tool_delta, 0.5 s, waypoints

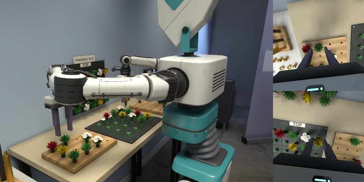R -69 388 1256, 0 100 0, 52 0 85, 42. L -317 392 809, 0 100 0, 52 0 85, 53. Base. Camera 489, 0 25 97, 100 0 0

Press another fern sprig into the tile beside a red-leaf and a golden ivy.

R500500528500500500499 L500501533500500500496 B500500500
